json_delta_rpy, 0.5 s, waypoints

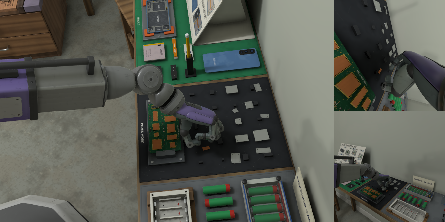R 718 -106 28, -7 -56 -83, 99 -10 -2, 4, tips 17 31 104, 18 64 105, 6 36 87, -9 31 79, -18 32 70. Base. Camera 553 -608 908, 10 58 -81, 95 -30 -10

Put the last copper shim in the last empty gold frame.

{"arm": {"position": {"x": 2.7, "y": -0.2, "z": -2.3}, "rotation": {"roll": -4.1, "pitch": -2.8, "yaw": 0.9}, "thumb": {"thumb_x": -0.1, "thumb_y": -0.1, "thumb_z": 0.0}, "index": {"index_x": -0.5, "index_y": -0.5, "index_z": 0.3}, "middle": {"middle_x": 0.4, "middle_y": 0.1, "middle_z": -0.1}, "ring": {"ring_x": -0.8, "ring_y": 0.2, "ring_z": -0.5}, "little": {"little_x": -0.1, "little_y": 0.4, "little_z": 0.8}}, "base": {"forward": 0.2, "left": 0.0, "turn_left": 0.0}}
